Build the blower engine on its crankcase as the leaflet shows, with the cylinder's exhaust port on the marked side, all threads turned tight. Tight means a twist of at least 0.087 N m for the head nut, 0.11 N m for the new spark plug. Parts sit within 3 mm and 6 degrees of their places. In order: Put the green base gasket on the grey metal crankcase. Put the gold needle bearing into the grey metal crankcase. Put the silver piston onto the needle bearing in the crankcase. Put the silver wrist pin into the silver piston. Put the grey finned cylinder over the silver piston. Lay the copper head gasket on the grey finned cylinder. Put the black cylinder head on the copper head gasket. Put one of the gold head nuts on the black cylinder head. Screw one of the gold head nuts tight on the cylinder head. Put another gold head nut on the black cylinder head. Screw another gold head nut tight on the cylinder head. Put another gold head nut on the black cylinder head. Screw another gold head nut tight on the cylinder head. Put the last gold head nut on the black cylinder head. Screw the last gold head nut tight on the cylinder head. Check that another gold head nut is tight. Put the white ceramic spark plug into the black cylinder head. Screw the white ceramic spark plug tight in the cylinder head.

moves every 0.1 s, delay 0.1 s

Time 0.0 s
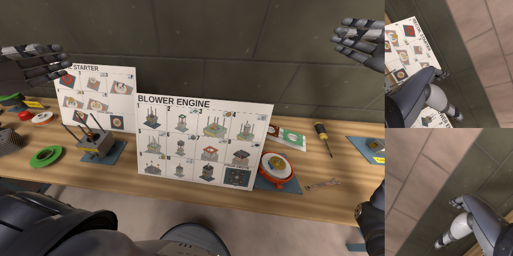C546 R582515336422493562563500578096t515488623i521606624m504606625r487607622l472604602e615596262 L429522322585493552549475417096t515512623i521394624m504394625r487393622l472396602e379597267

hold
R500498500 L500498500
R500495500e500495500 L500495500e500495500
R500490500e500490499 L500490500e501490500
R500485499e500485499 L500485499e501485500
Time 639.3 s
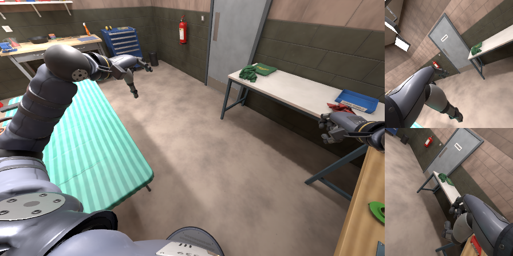C546 R619590330517594530515467593011t517528606i518566608m507543574r490540566l478539560e639564219 L453560365517588544469547417096t515513623i524394624m506394626r490460566l478461560e382579294

R501498496 L501498496 B500500464
R501498495 B500500457
L502500499 B500500449
R501501501 B500500442
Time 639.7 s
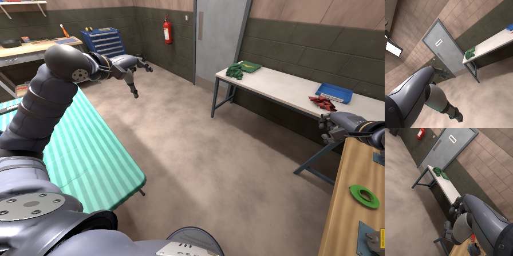C546 R620590330517594530515467593011t517528606i518566608m507543574r490540566l478539560e639564219 L453559365517588544469547417096t515513623i524394624m506394626r490460566l478461560e382579294

B500500436
B500500431
L501498498 B500500427
B500500424
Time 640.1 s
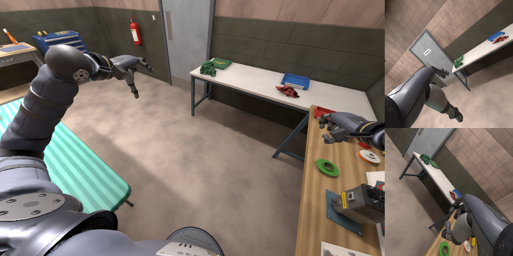C546 R620591329517594530515468593011t517528606i518566608m507543574r490540566l478539560e639564218 L453560365517588544469547417096t515513623i524394624m506394626r490460566l478461560e382579293

R500500499 B500500421
R500500500 B500500420
B500500419
B500500420
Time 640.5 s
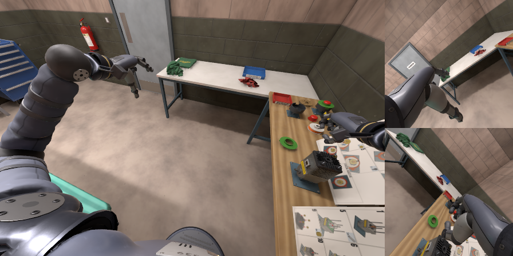C546 R620591329517594530515468593011t517528606i518566608m507543574r490540566l478539560e639564218 L453560365517588544469547417096t515513623i524394624m506394626r490460566l478461560e382579294

B500500422
B500500426
B500500430
B500500434
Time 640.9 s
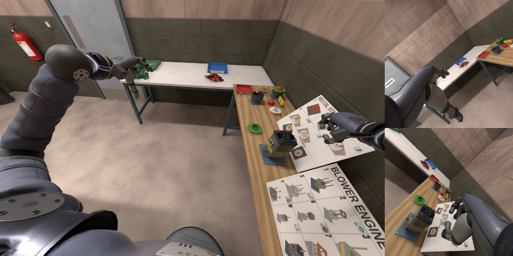C546 R620591329517594530515468593011t517528606i518566608m507543574r490540566l478539560e638564218 L453560365517588544469547417096t515513623i524394624m506394626r490460566l478461560e382579294

B500500440
R499500500 B500500447
B500500454
L499500500 B500500462
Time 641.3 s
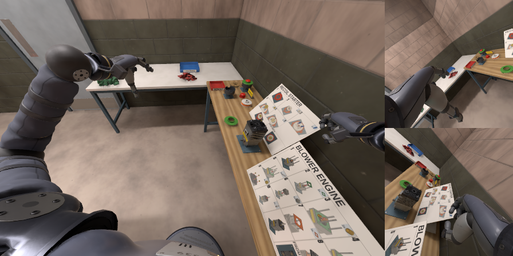C546 R620591329517594530515467593011t517528606i518566608m507543574r490540566l478539560e639564218 L453560365517588544469547417096t515513623i524394624m506394626r490460566l478461560e382579294

L498500500 B500500470
R499499501 B500500479
R498499501 B500500488
R498500501 L498500499
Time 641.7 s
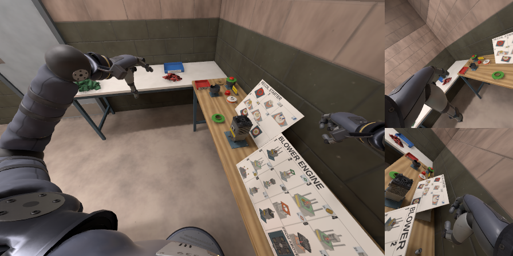C546 R620591329517594530515468593011t517528606i518566608m507543574r490540566l478539560e639564218 L453560365517588544469547417096t515513623i524394624m506394626r490460566l478461560e382579294

hold
L499500500
hold
hold
